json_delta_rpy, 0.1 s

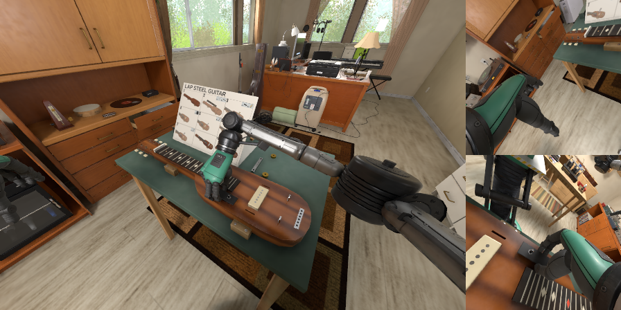R 466 40 887, -1 1 -100, -83 55 1, 25, tips 15 25 124, 24 65 125, 7 65 125, -10 43 56, -22 42 51. L 365 452 1008, 1 -1 -100, -88 -47 0, 96, tips 15 12 123, 21 -106 124, 4 -106 125, -13 -107 122, -28 -104 102. Base. Head 0 30. Camera 155 0 1288, 78 0 -62, 0 -100 0

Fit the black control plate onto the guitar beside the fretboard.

{"right": {"grip": 0.24, "thumb": {"thumb_x": -0.5, "thumb_y": -5.0, "thumb_z": 1.0}, "index": {"index_x": 0.1, "index_y": 2.6, "index_z": 0.5}, "middle": {"middle_x": 0.0, "middle_y": 2.6, "middle_z": 1.0}}}
